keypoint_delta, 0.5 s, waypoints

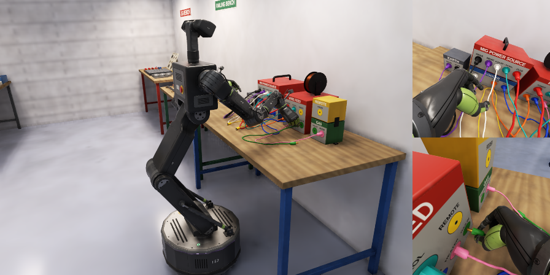R 532 593 1777, 41 84 35, 40 18 -90, 3, tips 15 33 124, 16 58 125, 6 45 63, -10 43 55, -22 42 50. L 209 441 2147, 63 62 -47, -60 1 -80, 19, tips 15 -23 124, 15 -70 126, 6 -43 74, -10 -40 66, -21 -39 60. Base. Camera 1457, -2 34 94, 100 5 0

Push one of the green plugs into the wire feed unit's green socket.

R498498500501501496497500504t503515495i503484494m500500500r500500500l501499501 L500500500502500503496500496t500500500i500500500m500500499r500500500l500500500 B500500500
